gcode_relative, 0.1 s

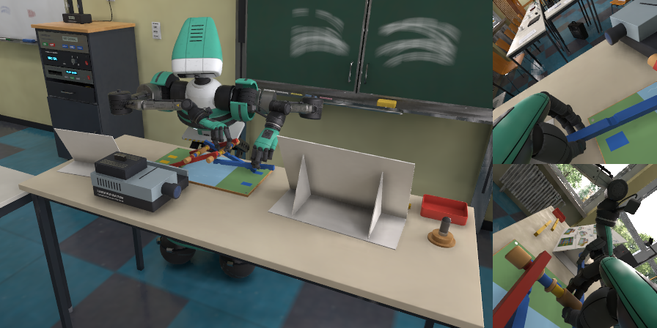R 454 232 102, 28 34 -90, 13 91 38, 16, tips 15 29 124, 24 60 126, 6 60 125, -10 42 56, -22 41 51. L 532 394 95, 0 -12 -99, -100 9 -1, 9, tips 14 -35 125, 24 -58 126, 6 -59 124, -10 -43 55, -22 -42 51. Base. Camera 1822 748 715, -87 -27 -42, -30 95 2

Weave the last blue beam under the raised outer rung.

T1 G91 G1 X0.0 Y0.0 Z0.0 A0.0 B0.0 C0.0 S0.9
T2 G91 G1 X-1.2 Y-7.0 Z-7.2 A-2.4 B0.4 C0.2 S0.0
